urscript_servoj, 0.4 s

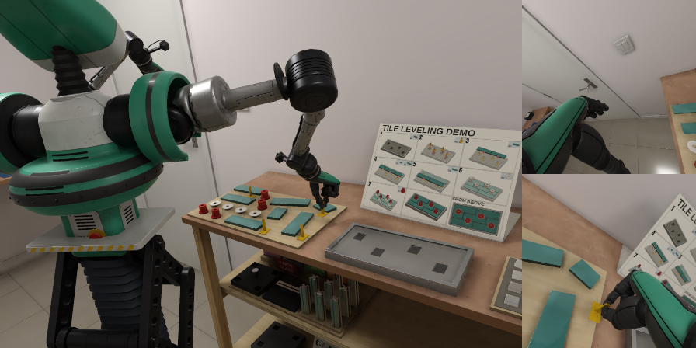R joints 16 102 -57 117 29 -42 102, 347 -499 921, 1 1 -100, 76 -65 0, 0, tips 15 42 124, 16 54 125, 6 44 64, -10 41 57, -22 41 52. L joints 86 19 -50 87 48 -106 47, 548 60 1295, 0 0 -100, -100 0 0, 96, tips 15 12 123, 21 -106 124, 4 -106 125, -13 -107 122, -28 -104 102. Torso joints 375. Base. Camera -705 -555 1412, 92 21 -33, 18 -97 -13
servoj([0.2806, 1.7792, -0.9864, 2.0417, 0.5029, -0.7354, 1.7801]) # right
rq_move(255) # right
set_thumb([0.015, 0.042, 0.124]) # right
set_index([0.016, 0.054, 0.125]) # right
set_middle([0.006, 0.044, 0.064]) # right
set_ring([-0.010, 0.041, 0.057]) # right
set_little([-0.022, 0.041, 0.052]) # right
servoj([1.4987, 0.3357, -0.8684, 1.5233, 0.8291, -1.8521, 0.8232]) # left
rq_move(0) # left
set_thumb([0.015, 0.012, 0.123]) # left
set_index([0.021, -0.106, 0.124]) # left
set_middle([0.004, -0.106, 0.125]) # left
set_ring([-0.013, -0.107, 0.122]) # left
set_little([-0.028, -0.104, 0.102]) # left
set_torso([0.375])
set_base([0.000, 0.000, 0.0000])

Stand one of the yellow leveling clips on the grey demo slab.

servoj([0.3148, 1.9639, -1.0054, 2.1259, 0.5948, -0.6449, 1.7726]) # right
set_thumb([0.016, 0.052, 0.120]) # right
set_index([0.018, 0.044, 0.121]) # right
set_middle([0.006, 0.045, 0.063]) # right
set_ring([-0.010, 0.042, 0.056]) # right
set_little([-0.022, 0.042, 0.051]) # right
servoj([1.4987, 0.3360, -0.8681, 1.5252, 0.8292, -1.8531, 0.8241]) # left
set_base([0.000, 0.000, 0.0003])
